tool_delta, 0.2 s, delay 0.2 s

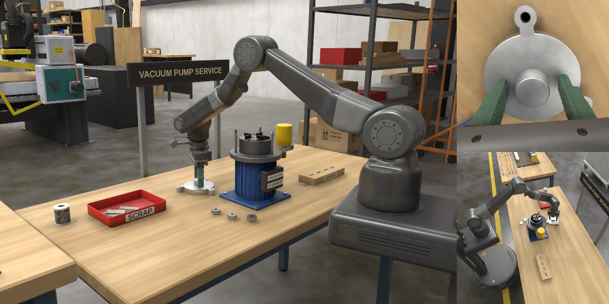R -106 479 1431, 0 100 0, -24 0 97, 56. Base. Camera 514, 0 25 97, 100 0 0

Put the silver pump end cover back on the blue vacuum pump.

R500500500500500500468 B500500500
